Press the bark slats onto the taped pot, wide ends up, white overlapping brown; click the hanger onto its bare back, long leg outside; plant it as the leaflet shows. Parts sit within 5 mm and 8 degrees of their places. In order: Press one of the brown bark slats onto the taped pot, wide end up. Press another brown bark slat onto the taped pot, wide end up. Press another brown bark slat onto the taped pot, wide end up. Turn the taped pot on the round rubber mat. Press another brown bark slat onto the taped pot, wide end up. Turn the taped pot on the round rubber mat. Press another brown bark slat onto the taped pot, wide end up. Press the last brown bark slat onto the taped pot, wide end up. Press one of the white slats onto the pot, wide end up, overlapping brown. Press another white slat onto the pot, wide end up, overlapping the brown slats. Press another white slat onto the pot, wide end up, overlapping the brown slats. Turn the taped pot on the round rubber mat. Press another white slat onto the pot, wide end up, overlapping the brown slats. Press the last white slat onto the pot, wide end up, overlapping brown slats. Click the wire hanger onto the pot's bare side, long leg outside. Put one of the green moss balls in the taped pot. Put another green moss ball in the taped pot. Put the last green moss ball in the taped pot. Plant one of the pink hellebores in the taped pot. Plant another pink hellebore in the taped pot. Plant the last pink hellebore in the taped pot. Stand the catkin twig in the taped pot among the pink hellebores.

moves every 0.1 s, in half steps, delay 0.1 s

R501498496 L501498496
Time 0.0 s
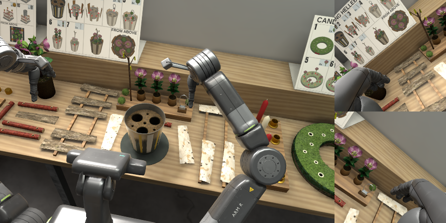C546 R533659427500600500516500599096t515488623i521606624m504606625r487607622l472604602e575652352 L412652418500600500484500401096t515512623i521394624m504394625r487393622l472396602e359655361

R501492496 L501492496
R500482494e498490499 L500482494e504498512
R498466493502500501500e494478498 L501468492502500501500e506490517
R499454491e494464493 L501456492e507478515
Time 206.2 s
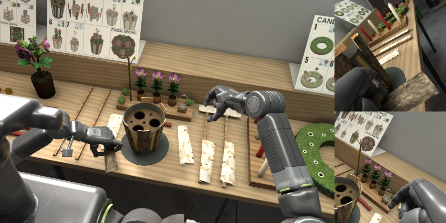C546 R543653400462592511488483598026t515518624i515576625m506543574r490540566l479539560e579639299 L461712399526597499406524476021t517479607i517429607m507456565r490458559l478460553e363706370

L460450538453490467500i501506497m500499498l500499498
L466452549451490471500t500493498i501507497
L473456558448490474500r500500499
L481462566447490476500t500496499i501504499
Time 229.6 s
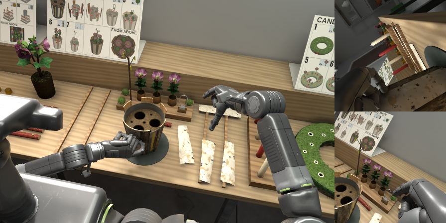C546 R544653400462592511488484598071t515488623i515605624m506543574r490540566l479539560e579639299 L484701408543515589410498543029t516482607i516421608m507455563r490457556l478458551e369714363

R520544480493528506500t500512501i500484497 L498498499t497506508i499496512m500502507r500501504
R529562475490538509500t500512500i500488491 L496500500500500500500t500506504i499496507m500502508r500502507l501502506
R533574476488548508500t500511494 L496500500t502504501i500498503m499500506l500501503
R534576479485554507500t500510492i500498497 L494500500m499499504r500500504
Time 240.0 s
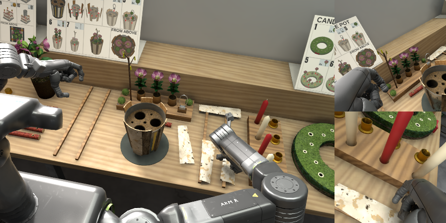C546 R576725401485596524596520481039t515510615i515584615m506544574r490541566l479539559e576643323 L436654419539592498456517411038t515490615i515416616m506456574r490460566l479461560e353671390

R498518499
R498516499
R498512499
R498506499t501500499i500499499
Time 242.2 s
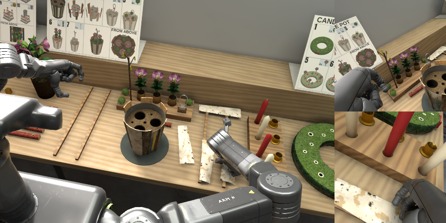C546 R576731401486596525596519481030t516516611i515578611m506544568r490541560l479540554e575645326 L436654419539592498456517411038t515490615i515416616m506456574r490460566l479461560e353671390

hold
R496496499
hold
R498496499i501498499
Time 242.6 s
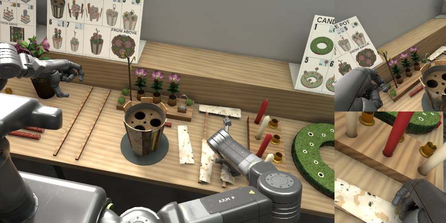C546 R576731401486596525596519481030t516516611i515578611m506544568r490541560l479540554e576645326 L436654419539592498456517411038t515490615i515416616m506456574r490460566l479461560e353671390

R499494497
R499492497t500502499
R498486499t500503499i500497499
R498482499t500503499i500497499m500500499r500500499l500500499
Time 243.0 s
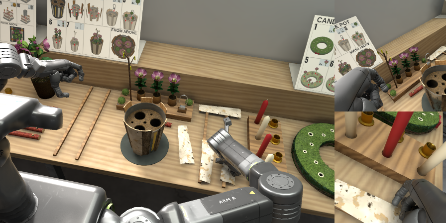C546 R576730401486596525596519480028t516517610i516577610m506544568r490541560l479540554e576645325 L436654419539592498456517411038t515490615i515416616m506456574r490460566l479461560e353671390

R498474499t500503499i500496499m500500498
R498468499t500504499r500501498l500501498
R496462499t500505499i501495499m500501498r500501498
R497462497i501494498m500501498r500501498e502484494
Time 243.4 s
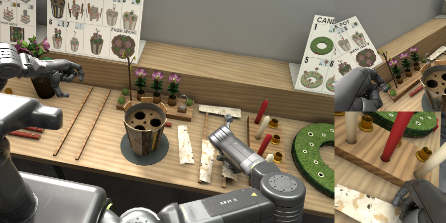C546 R576726401486596525596519480028t516518610i516577610m506544566r490542559l478541553e576644324 L436654419539592498456517411038t515490615i515416616m506456574r490460566l479461560e353671390

R499470497m500501498r500501498l500501499
R498480499m500500498
R498490499
Rt500506498l500500499
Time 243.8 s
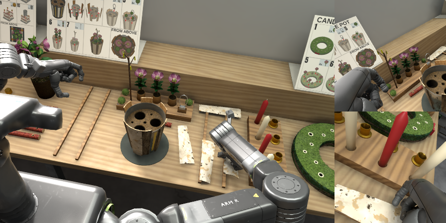C546 R576721401486596525596519480028t516517610i516576610m506545563r490543557l478542552e576642323 L436654419539592498456517412038t515490615i515416616m506456574r490460566l479461560e353671390

hold
hold
R495496502500492500500
R493496506503484499500
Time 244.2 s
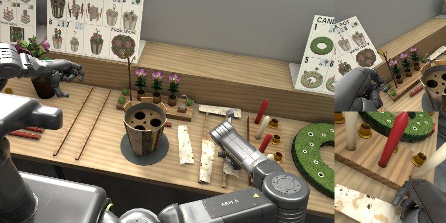C546 R576721401486596524596519481028t516517609i516576610m506545563r490543556l478542551e576642323 L436654419539592498456517411038t515490615i515416616m506456574r490460566l479461560e353671390

R491496512509470499500
R489498517511460498500
R487496523514450497500
R484494526517444496500
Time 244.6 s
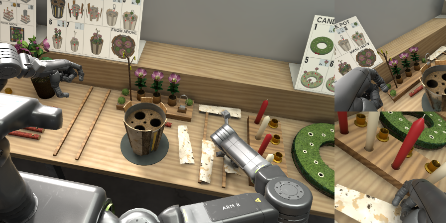C546 R574720404481595526598519504028t516517609i516576610m506545563r490543556l478542551e577642320 L436654419539592498456517411038t515490615i515416616m506456574r490460566l479461560e353671390

R483492523517444494500
R481490521519444490500
R478488519518444487500
R478486517518444486500
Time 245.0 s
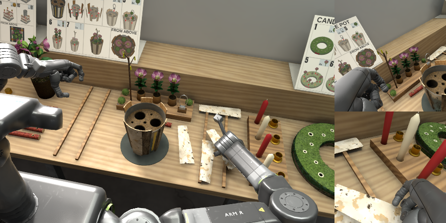C546 R571719409475593528589511544028t516517609i516576610m506545563r490543556l478542551e578644314 L436654419539592498456517411038t515490615i515416616m506456574r490460566l479461560e353671390

R477482517520444482500e504500478
R474480512520446482500e501504475
R470476510520446480500e502508473
R472474506521448478500
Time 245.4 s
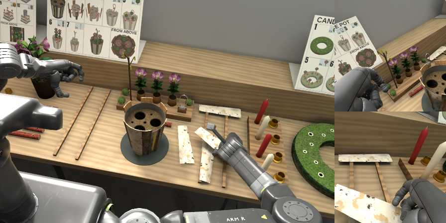C546 R566716413475592530566494575028t516517609i516576610m506545563r490543556l478542551e579645309 L436654419539592498456517411038t515490615i515416616m506456574r490460566l479461560e353671390

R471470504523450474500
R468470501523452474500
R465468497523452472500
R464466495525452473500
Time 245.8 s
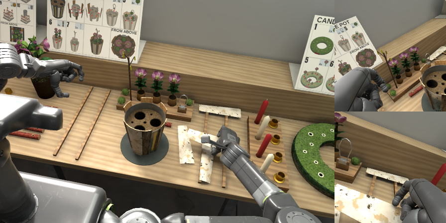C546 R560711414480591536533472590028t516517609i516576610m506545563r490543556l478542551e579646304 L436654419539592498456517412038t515490615i515416616m506456574r490460566l479461560e353671390

R464464495526452471500
R462466492524454471500
R459466489527456469500
R457466488527458469500
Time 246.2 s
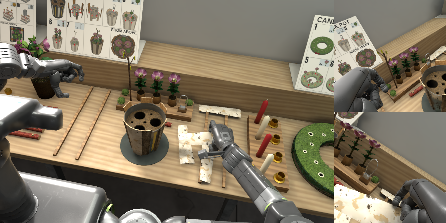C546 R553704413485588545495453588028t516517609i516576610m506545563r490543556l478542551e579647299 L436654419539592498456517412038t515490615i515416616m506456574r490460566l479461560e353671390

R456468485527458468500
R456466485527458468500
R457470484529458468500
R455474483529458468500
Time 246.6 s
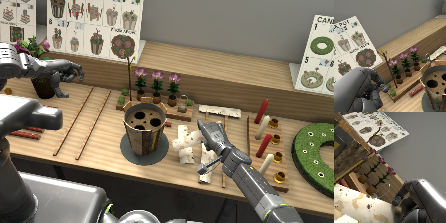C546 R545698411489580559459443571028t516517609i516576610m506545563r490543556l478542551e579647296 L436654419539592498456517412038t515490615i515416616m506456574r490460566l479461560e353671390

R454478485530460466500
R454480485532460467500
R454484485533460470500
R453488484533460470500
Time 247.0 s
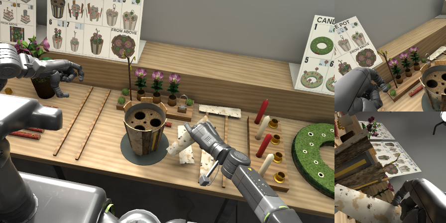C546 R536693408488568572429443542028t516517609i516576610m506545563r490543556l478542551e579647294 L436654419539592498456517412038t515490615i515416616m506456574r490460566l479461560e353671390

R453492484533462470500
R452496486536460469500
R454502487535460470500
R456504487535460470500
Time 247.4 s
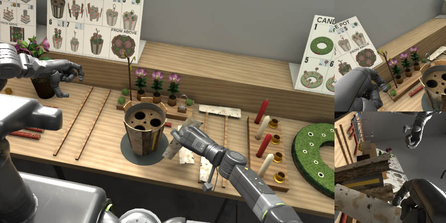C546 R527692405480553582411455507028t516517609i516576610m506545563r490543556l478542551e579647296 L436654419539592498456517412038t515490615i515416616m506456574r490460566l479461560e353671390

R454508487536460473500t499506499
R456512487535460475500
R456516487537460476500
R455516489537458476500
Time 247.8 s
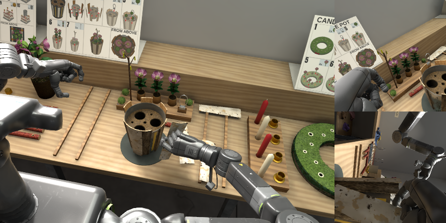C546 R518693403464537586407475472028t515517610i516576610m506545563r490543556l478542551e579647303 L436654419539592498456517411038t515490615i515416616m506456574r490460566l479461560e353671390

R458520493533462481500
R462522498527468485500
R467524507519478490500
R472522513511488494500
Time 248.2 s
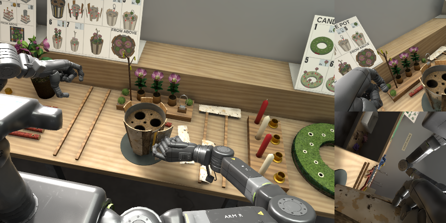C546 R509697402447523582416495447028t515517610i516576610m506545563r490543556l478542551e579648312 L436654419539592498457517411038t515490615i515416616m506456574r490460566l479461560e353671390

R481518512503494497500e494502532
R488510508e495498524
R494504504
hold
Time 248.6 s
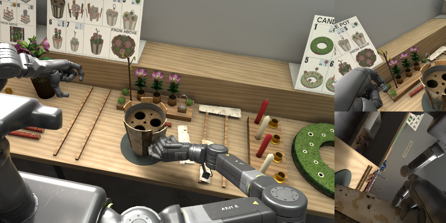C546 R506701404444522580418498443028t515517610i516576610m506545563r490543556l478542551e577648319 L436654419539592498456517411038t515490615i515416616m506456574r490460566l479461560e353671390

hold
hold
R497500503
R495500507
R491502514503502499500
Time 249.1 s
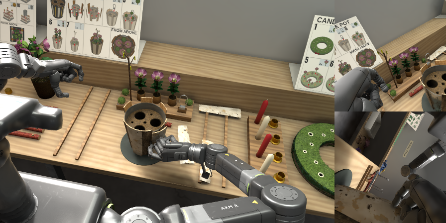C546 R505701405444522580418498443028t515517610i516576610m506545563r490543556l478542551e577648320 L436654419539592498456517411038t515490615i515416616m506456574r490460566l479461560e353671390

R489504517
R487504517
R488502515
R489500511
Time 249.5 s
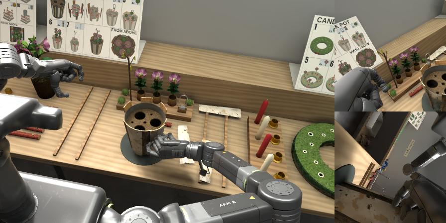C546 R504702408445522581417499444028t515517610i516576610m506545563r490543556l478542551e576649323 L436654419539592498457517411038t515490615i515416616m506456574r490460566l479461560e353671390

R492500510
R493498506
R493498506
R493500506504500501500
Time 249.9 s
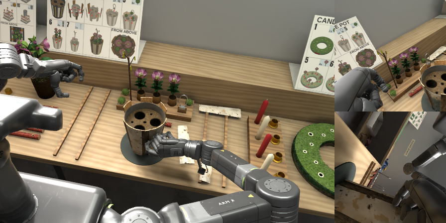C546 R503702409445521581417499444028t515517609i516577610m506545563r490543556l478542551e576650325 L436653419539592498456517412038t515490615i515416616m506456574r490460566l479461560e353671390

R496500505505500504500
R495500502507500505500
R495498502507500505500
hold
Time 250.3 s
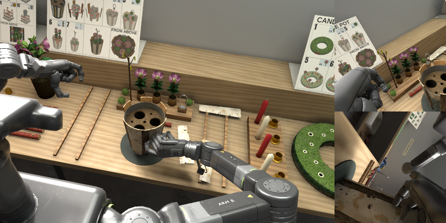C546 R502702410445517582417499444028t515517609i516577610m506545563r490543556l478542551e576651325 L436654419539592498456517412038t515490615i515416616m506456574r490460566l479461560e353671390

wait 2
Rt500503499i500497499
R497498501t499500500i500499500
R498496499t500500499
R498492499
R498490499
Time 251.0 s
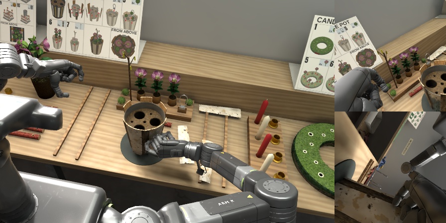C546 R503702410445516582417499444029t514517609i516576610m506545563r490543556l478542551e576652325 L436654419539592498457517411038t515490615i515416616m506456574r490460566l479461560e353671390

R498490499t500501500
R498492499i500500499
Rt500502500
Ri500499499
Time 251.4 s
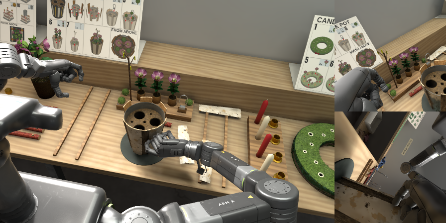C546 R503701410445516582417499444029t515517609i516577609m506545563r490543556l478542551e576651325 L436654419539592498457517411038t515490615i515416616m506456574r490460566l479461560e353671390

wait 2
Rt500502500i500498500
Rt498498507i499501507
Ri499502508
Rt498498507i499503508
Rt498499503i500502504
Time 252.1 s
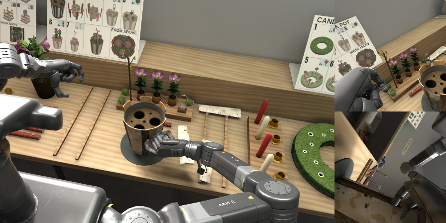C546 R503701410445516582417499444032t514515615i515579616m506545563r490543556l478542551e576651325 L436654419539592498456517412038t515490615i515416616m506456574r490460566l479461560e353671390

R496498499i500501500
Ri500500498
R497498497
R500498496t500501499
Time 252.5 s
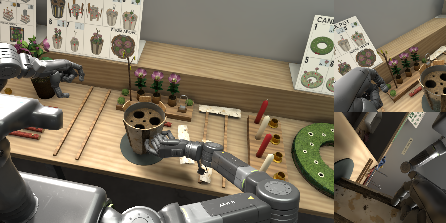C546 R503701409445516582417499444034t513513617i515580616m506545563r490543556l478542551e576651324 L436654419539592498456517411038t515490615i515416616m506456574r490460566l479461560e353671390

R501496492
R505496487i501500499
R512494479t501500499i501500500m500500501
R521492467503498499500t502498499i500502500m500499505r500498504l500499501
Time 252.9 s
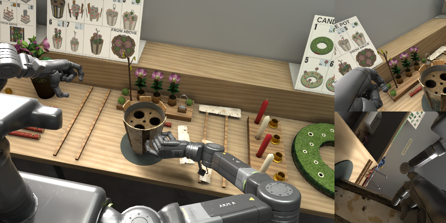C546 R504701408445516582417499444033t513514616i515580615m506545563r490543556l478542551e576651323 L436654419539592498457517411038t515490615i515416616m506456574r490460566l479461560e353671390

R532486455507496494500t502497499m500500506r500499504l501498505
R545482444513490488500t501497499i499502500m500500506r500497504l501498504
R556480438520484480500m500500506r500499505l501499506
R563480436528476472500t500498500i500501500m500499505r500499505
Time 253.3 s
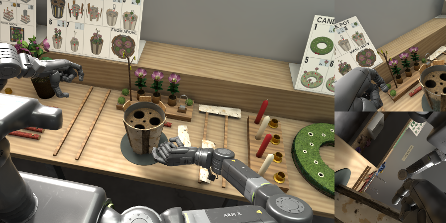C546 R511698398442514580420507441037t515512614i515582616m506544569r490541561l478540555e578649313 L436654419539592498456517412038t515490615i515416616m506456574r490460566l479461560e353671390

R563484441532470465500t500499500l500499504
R562486444532466461500l500500502
R555490450529466458500m500500501r500500501
R549490456525464456500r500500501
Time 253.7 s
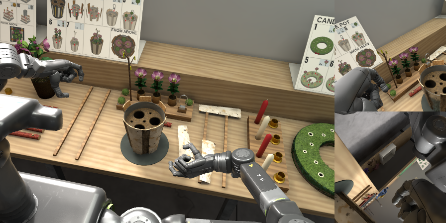C546 R524695386430513570438538431038t515510614i515583616m506543574r490540565l478539559e579648300 L436654419539592498456517412038t515490615i515416616m506456574r490460566l479461560e353671390

R541494466523462455500
R533496474519460456500
R528500483515460454500
R523504491513458454500
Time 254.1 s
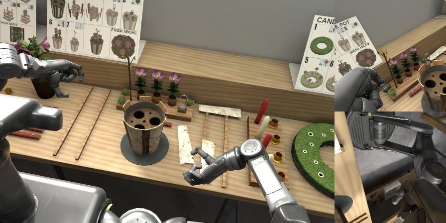C546 R532695378419526553473563427038t515510614i515583616m506543574r490540566l478539559e579647296 L436654419539592498456517412038t515490615i515416616m506456574r490460566l479461560e353671390

R518508503511458453500
R515510510511458455500e501478548 Le498500499
R516514521509460454500
R517518528507460453500
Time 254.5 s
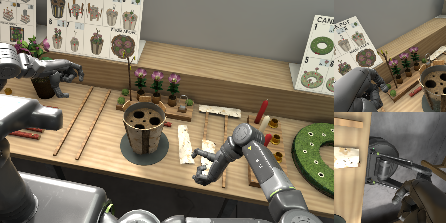C546 R536698378419548532515571431038t515510614i515583616m506543574r490540566l478539559e579644302 L436654419539592498457517412038t515490615i515416616m506456574r490460566l479461560e352671390

R519526535505460453500
R522530543507460453500
R526532550508462452500
R530536556508464452500
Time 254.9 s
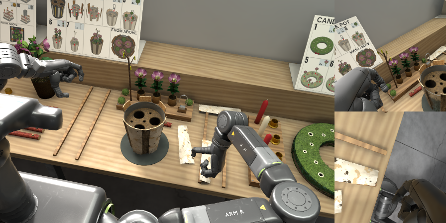C546 R542705385432572513555562445038t515510614i515583616m506543574r490540566l478539559e578640316 L436654419539592498457517411038t515490615i515416616m506456574r490460566l479461560e352670390

R532538563508466450500
R534540569508466450500
R534538569508468450500e469492576
R535536567507472453500e467494571
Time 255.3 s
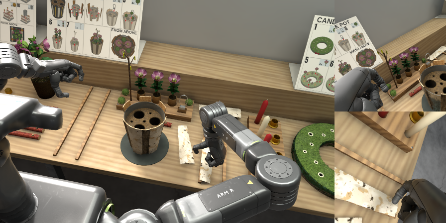C546 R550714398458591504584541465038t515510614i515583616m506543574r490540566l478539559e573638331 L436654419539592498457517411038t515490615i515416616m506456574r490460566l479461560e352670390

R528528556506476462500e469496559
R521520540506484472500
R511510521505492482500
R504504506
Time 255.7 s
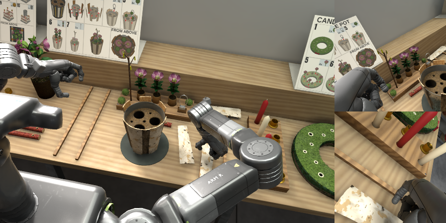C546 R556720409480598503596520480038t515510614i515583616m506543574r490540566l478539559e567637343 L436654419539592498457516411038t515490615i515416616m506456574r490460566l479461560e352671390

R500500500
hold
hold
R499506497502498501500
R497516497
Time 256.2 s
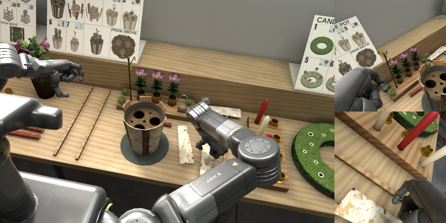C546 R556720409482598503596518481038t515510614i515583616m506543574r490540566l478539559e566637345 L436654419539592498456517411038t515490615i515416616m506456574r490460566l479461560e352670390

R497528497501498503500
R496534499
R498532499
R498526499502500501500
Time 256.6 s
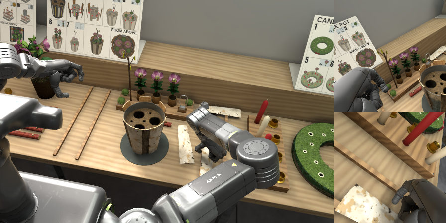C546 R556727409481598503596519482038t515510614i515583616m506543574r490540566l478539559e566640345 L436654419539592498456517411038t515490615i515416616m506456574r490460566l479461560e352670390

R498516499
R496510499t500502496i500498496
R496506499t500502500i500498500
R494506498t500506499i500495499m500500498r500500498l501500499
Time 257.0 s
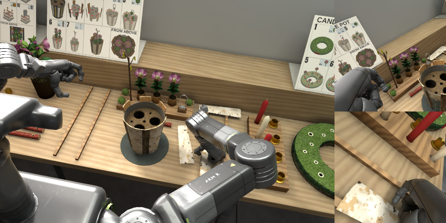C546 R556730409481598504596520482036t515512613i515581614m506543574r490540566l478539559e566642346 L436654419539592498456517412038t515490615i515416616m506456574r490460566l479461560e352670390

R496506500t501509499i501492499m500500497r500500497l501500497
R494510500t501510498i501491498m500500497
Rt501506498i501495499m500500497r500500497
Rt500500499i501500500m500500497r500500497l500500498
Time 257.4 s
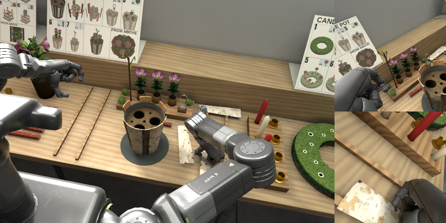C546 R556731409481598504596519482028t515517612i515577612m506544571r490540563l479540557e565642347 L436654419539592498456517412038t515490615i515416616m506456574r490460566l479461560e352670390

Rm500500497l500500498
R496504499m500500497r500501498l500501498
Rt500501499i500499500
hold
Rm500500501
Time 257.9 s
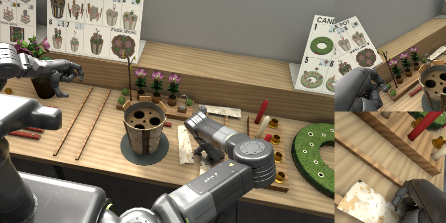C546 R555731409481598504596519482029t515516611i516577611m507544567r491541560l479540554e565642347 L436654419539592498456517411038t515490615i515416616m506456574r490460566l479461560e352671390

Ri500499499
Rl500500501
hold
Rt500502499i500498500
R497498497
hold
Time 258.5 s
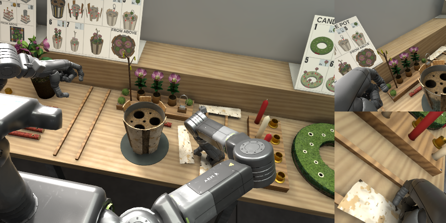C546 R555732409481598504596520482029t515516610i516578610m506544568r491541560l479541555e565643347 L436654419539592498456517411038t515490615i515416616m506456574r490460566l479461560e352671390

R499498497
R498496499
hold
R498494499t501501500
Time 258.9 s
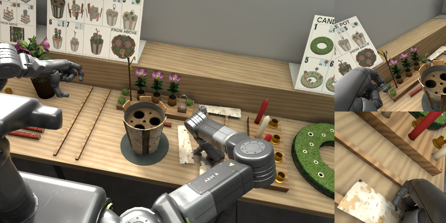C546 R555731409481598504596520482029t515517609i516578610m506544568r490541560l479541555e565642347 L436654419539592498456517411038t515490615i515416616m506456574r490460566l479461560e352670390

R499494497
R499492497
R499486497t500502499i500498499
R498478499m500500499l500500499
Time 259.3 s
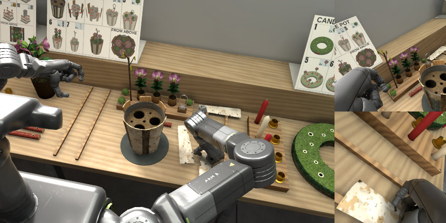C546 R555731409481598504596520482027t516517609i516576610m506544568r490541560l479541555e566642347 L436654419539592498456517411038t515490615i515416616m506456574r490460566l479461560e352670390

R498470499t500503499i501497499m500501498r499501499
R498466499t500504499i501496499r499501498l500500498
R499464497t500505499m500501498
R499466497t500506499i500494498m500500498r500501498l500501498
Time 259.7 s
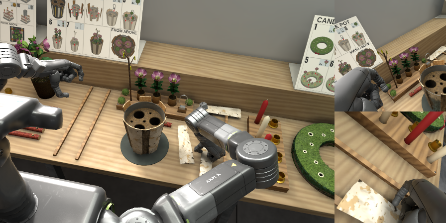C546 R555726409481598504596520482028t516517609i516576610m506544566r490542559l478541554e566640345 L436654419539592498456517411038t515490615i515416616m506456574r490460566l479461560e352670390

R499474497m500500497r500501498
R499484497l500501498
hold
Rr500501499
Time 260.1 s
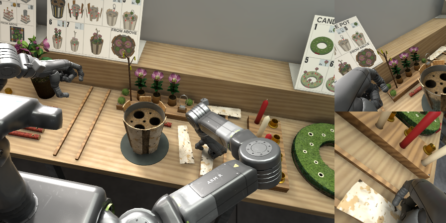C546 R555721409481598504596520482028t516518609i516576610m507545564r490543557l478542552e567638344 L436654419539592498456517411038t515490615i515416616m506456574r490460566l479461560e352670390

hold
hold
R497488507506498502500
R495478518515498506500
R494462534528496511500
